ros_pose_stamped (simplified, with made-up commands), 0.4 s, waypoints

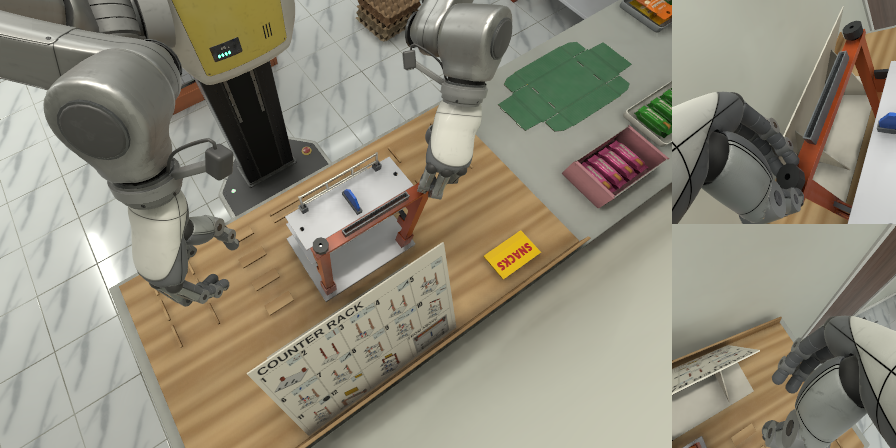R 632 -253 1244, 2 33 -94, 53 -80 -27, 37, tips 14 24 134, 26 77 136, 7 78 135, -11 43 71. L 646 114 1135, 0 1 -100, -75 66 0, 20, tips 15 -32 134, 26 -68 136, 7 -68 135, -11 -46 60. Base. Camera 832 -191 1701, -33 19 -92, 54 84 -2
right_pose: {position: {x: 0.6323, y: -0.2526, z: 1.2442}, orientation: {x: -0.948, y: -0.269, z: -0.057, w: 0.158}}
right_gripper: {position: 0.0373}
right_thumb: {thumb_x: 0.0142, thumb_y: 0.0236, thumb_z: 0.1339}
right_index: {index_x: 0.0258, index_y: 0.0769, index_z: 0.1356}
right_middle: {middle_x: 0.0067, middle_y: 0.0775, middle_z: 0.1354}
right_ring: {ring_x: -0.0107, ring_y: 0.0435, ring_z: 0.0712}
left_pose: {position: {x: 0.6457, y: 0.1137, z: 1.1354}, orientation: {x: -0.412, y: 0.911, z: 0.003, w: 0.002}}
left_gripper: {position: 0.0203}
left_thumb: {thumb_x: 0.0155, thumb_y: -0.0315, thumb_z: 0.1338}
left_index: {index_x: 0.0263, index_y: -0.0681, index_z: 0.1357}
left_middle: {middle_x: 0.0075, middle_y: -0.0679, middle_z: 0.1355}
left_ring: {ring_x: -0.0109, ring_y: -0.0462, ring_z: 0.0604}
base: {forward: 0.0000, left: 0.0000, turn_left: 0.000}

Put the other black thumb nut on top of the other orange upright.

right_pose: {position: {x: 0.6327, y: -0.2514, z: 1.2442}, orientation: {x: -0.948, y: -0.273, z: -0.056, w: 0.156}}
right_thumb: {thumb_x: 0.0140, thumb_y: 0.0237, thumb_z: 0.1338}
right_index: {index_x: 0.0258, index_y: 0.0770, index_z: 0.1352}
right_middle: {middle_x: 0.0073, middle_y: 0.0762, middle_z: 0.1345}
right_ring: {ring_x: -0.0108, ring_y: 0.0430, ring_z: 0.0708}
left_pose: {position: {x: 0.6456, y: 0.1139, z: 1.1351}, orientation: {x: -0.098, y: 0.995, z: -0.001, w: 0.001}}
left_gripper: {position: 0.0053}
left_thumb: {thumb_x: 0.0134, thumb_y: -0.0435, thumb_z: 0.1304}
left_index: {index_x: 0.0250, index_y: -0.0603, index_z: 0.1335}
left_middle: {middle_x: 0.0071, middle_y: -0.0619, middle_z: 0.1334}
left_ring: {ring_x: -0.0108, ring_y: -0.0457, ring_z: 0.0604}
base: {forward: 0.0001, left: 0.0007, turn_left: 0.000}
